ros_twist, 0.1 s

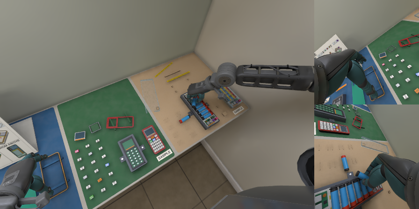R 382 -344 885, -16 -15 -98, 71 67 -22, 4, tips 15 34 124, 16 61 125, 7 45 63, -10 43 55. L 368 312 980, 0 1 -100, -100 0 0, 96, tips 15 12 123, 21 -106 124, 4 -106 125, -13 -107 122. Base. Camera 184 50 1499, 39 -30 -87, -51 -86 7

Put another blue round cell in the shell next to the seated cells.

right_twist: {linear: {x: 0.085, y: -0.056, z: -0.003}, angular: {x: -0.03, y: 0.15, z: -1.36}}
right_gripper: {position: 0.000}
right_thumb: {thumb_x: 0.000, thumb_y: 0.000, thumb_z: 0.000}
right_index: {index_x: 0.000, index_y: 0.000, index_z: 0.000}
right_middle: {middle_x: 0.000, middle_y: 0.000, middle_z: 0.000}
right_ring: {ring_x: 0.000, ring_y: 0.000, ring_z: 0.000}
left_twist: {linear: {x: 0.000, y: 0.000, z: 0.000}, angular: {x: 0.00, y: 0.00, z: 0.00}}
left_gripper: {position: 0.096}
left_thumb: {thumb_x: 0.000, thumb_y: 0.000, thumb_z: 0.000}
left_index: {index_x: 0.000, index_y: 0.000, index_z: 0.000}
left_middle: {middle_x: 0.000, middle_y: 0.000, middle_z: 0.000}
left_ring: {ring_x: 0.000, ring_y: 0.000, ring_z: 0.000}
cmd_vel: {linear: {x: 0.000, y: 0.000}, angular: {z: 0.00}}
